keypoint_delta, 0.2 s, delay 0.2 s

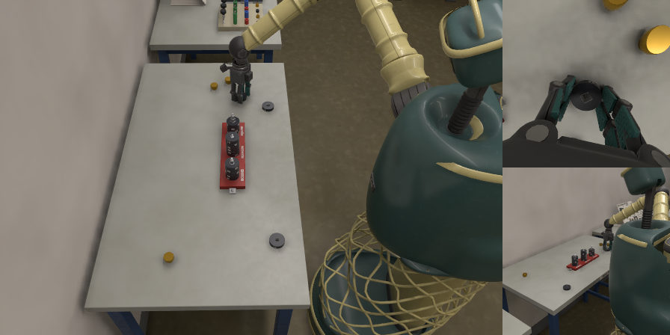R -37 1134 1337, 0 100 0, 51 0 86, 48. Base. Camera 1153, 0 77 64, 100 -1 0

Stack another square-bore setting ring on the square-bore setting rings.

R499484495505500507494500491 B500500500
